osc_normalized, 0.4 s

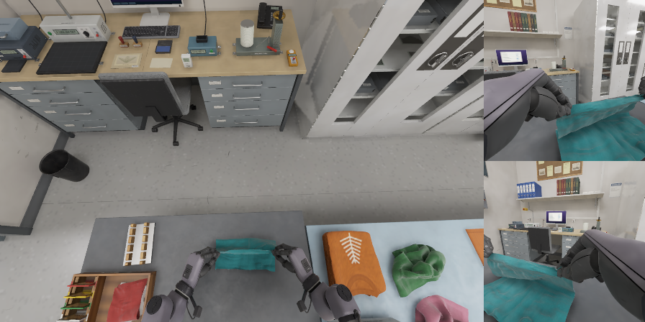R 190 -133 915, 31 66 -68, 91 0 42, 0, tips 14 40 125, 20 48 125, 5 48 125, -12 43 56, -28 40 51. L 189 98 917, 34 -64 -69, -91 -3 -42, 0, tips 13 -42 125, 21 -49 125, 5 -49 126, -12 -43 55, -28 -40 51. Base. Camera 220 -2 1732, 41 -1 -91, -3 -100 0

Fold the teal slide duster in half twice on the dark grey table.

[0.175, -0.005, 0.118, 0.022, 0.066, 0.005, 1.00, 0.000, 0.000, 0.000, 0.000, 0.000, 0.000, 0.000, 0.000, 0.000, 0.000, 0.000, 0.000, 0.000, 0.000, 0.000, 0.174, 0.008, 0.118, -0.024, 0.068, -0.007, 0.99, 0.000, 0.000, 0.000, 0.000, 0.000, 0.000, 0.000, 0.000, 0.000, 0.000, 0.000, 0.000, 0.000, 0.000, 0.000, 0.000, 0.000, 0.000]
